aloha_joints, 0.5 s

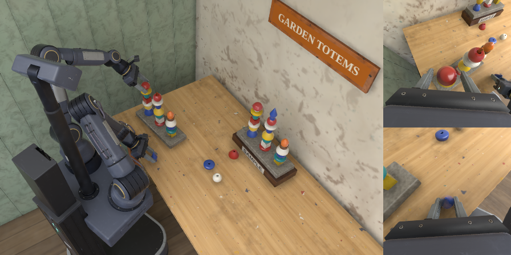R joints -84 67 -34 123 -23 35 136, 307 -67 25, 33 -54 -78, -85 -52 0, 31. L joints -4 15 -4 105 21 38 -70, 508 151 229, 39 -49 -78, -78 -63 0, 67. Torso joints 475. Base. Camera -353 -837 1428, 50 41 -76, 62 -78 0
[-0.064, 0.271, -0.077, 1.833, 0.360, 0.657, -1.218, 0.61, -1.458, 1.164, -0.599, 2.146, -0.400, 0.604, 2.367, 0.28, 0.475, 0.000, 0.000, 0.000]

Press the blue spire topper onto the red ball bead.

[-0.042, 0.228, -0.079, 1.843, 0.369, 0.692, -1.239, 0.62, -1.472, 1.118, -0.612, 2.149, -0.412, 0.639, 2.340, 0.00, 0.475, 0.000, 0.000, 0.000]
